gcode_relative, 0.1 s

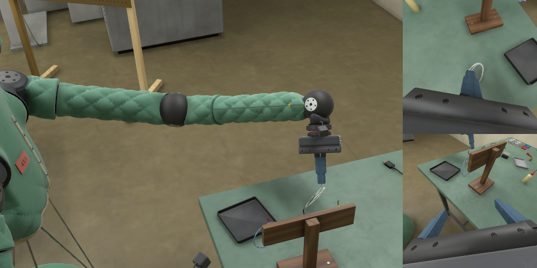R 678 -554 146, 56 59 -58, 82 -47 32, 110. L 988 -192 91, -8 -61 -79, -93 33 -17, 0. Camera 617 -1241 1074, 4 80 -59, 99 -10 -8

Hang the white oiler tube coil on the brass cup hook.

T1 G91 G1 X0.0 Y0.1 Z0.0
T2 G91 G1 X-1.5 Y-7.4 Z17.5 A0.1 B-2.7 C-2.6 S0.0
